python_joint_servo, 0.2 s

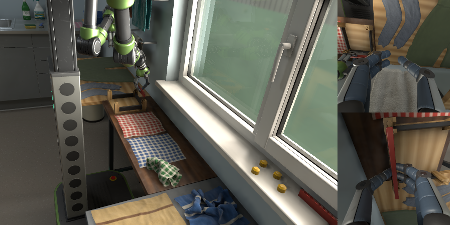R joints -63 20 59 -34 -66 -106, 352 222 114, -9 0 -100, -100 0 9, 3, tips 0 -10 144, 12 10 146, -12 10 146. L joints 53 -20 140 -23 -87 -148, 217 470 337, 0 0 -100, 0 100 0, 16, tips 0 18 146, 12 -15 146, -12 -15 146. Torso joints 824. Base. Camera -200 -1259 822, 41 78 -48, 91 -41 10
right.servo_j([-1.106, 0.348, 1.030, -0.594, -1.144, -1.849])
right.gripper.move(0.003)
right.move_thumb(0.000, -0.010, 0.144)
right.move_index(0.012, 0.010, 0.146)
right.move_middle(-0.012, 0.010, 0.146)
left.servo_j([0.916, -0.343, 2.447, -0.401, -1.520, -2.591])
left.gripper.move(0.016)
left.move_thumb(0.000, 0.018, 0.146)
left.move_index(0.012, -0.015, 0.146)
left.move_middle(-0.012, -0.015, 0.146)
torso.move(0.824)
base.move(0.000, 0.000, 0.000)

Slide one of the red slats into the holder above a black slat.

right.servo_j([-1.104, 0.350, 1.014, -0.583, -1.133, -1.848])
right.gripper.move(0.000)
right.move_thumb(0.000, 0.016, 0.129)
right.move_index(0.012, -0.015, 0.132)
right.move_middle(-0.012, -0.014, 0.133)
left.servo_j([0.916, -0.344, 2.449, -0.401, -1.520, -2.590])
left.move_thumb(0.000, 0.017, 0.145)
left.move_index(0.012, -0.016, 0.147)
left.move_middle(-0.012, -0.016, 0.147)
